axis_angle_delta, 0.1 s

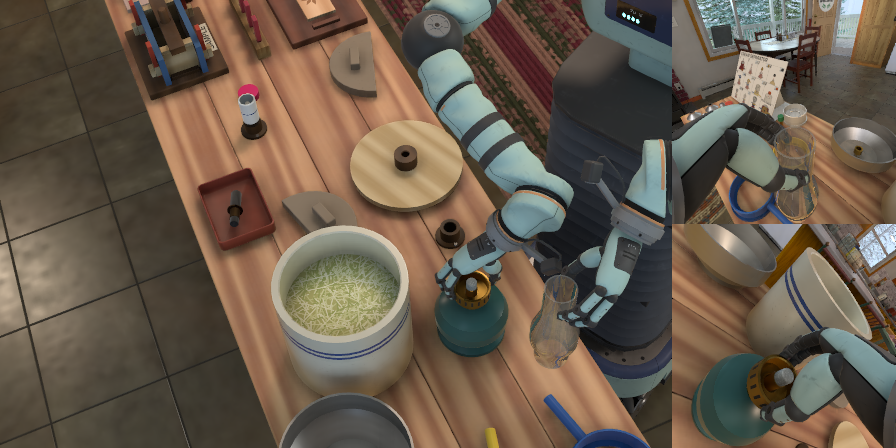R 558 -6 125, 0 0 -100, 76 -65 0, 51, tips 6 7 104, 19 70 105, 4 71 105. L 594 164 314, 41 -49 -77, -76 -65 1, 36, tips 13 -14 105, 17 -63 105, 3 -62 106. Base. Camera 1182 441 1367, -38 -45 -81, -66 75 -10

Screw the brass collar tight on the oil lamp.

right position: 0.0 0.0 0.0; rotation: -0.15 0.25 0.96 1.0; gripper: 5.3; thumb: 0.0 0.0 0.0; index: 0.0 0.2 0.0; middle: 0.0 0.2 0.0
left position: 0.0 0.0 0.0; gripper: 2.1; thumb: 0.1 -1.2 -0.2; index: 0.1 0.8 -0.1; middle: 0.0 0.4 -0.1
base: 0.0 0.0 0.0
